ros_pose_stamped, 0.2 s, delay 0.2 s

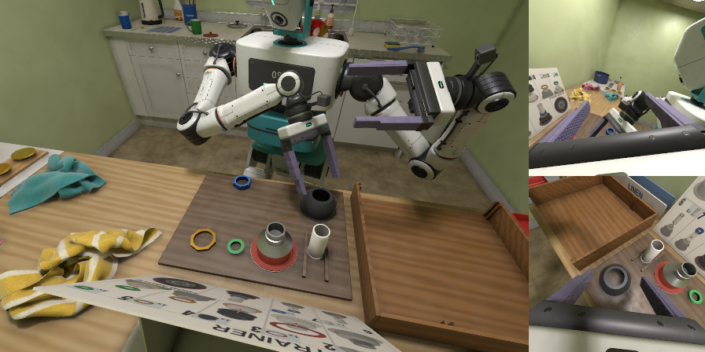R 341 197 922, 31 50 -81, 85 -53 0, 112. L 315 230 1157, 32 -94 -7, -84 -32 43, 128. Base. Camera 847 240 1357, -70 -28 -66, -39 92 3
right_pose: {position: {x: 0.3411, y: 0.1970, z: 0.9223}, orientation: {x: -0.834, y: -0.459, z: -0.269, w: 0.150}}
right_gripper: {position: 0.1124}
left_pose: {position: {x: 0.3152, y: 0.2295, z: 1.1568}, orientation: {x: 0.674, y: -0.283, z: 0.454, w: 0.509}}
left_gripper: {position: 0.1280}
base: {forward: 0.0000, left: 0.0000, turn_left: 0.000}

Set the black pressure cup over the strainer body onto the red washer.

right_pose: {position: {x: 0.3449, y: 0.2065, z: 0.8895}, orientation: {x: -0.833, y: -0.459, z: -0.269, w: 0.150}}
base: {forward: -0.0002, left: 0.0000, turn_left: 0.000}
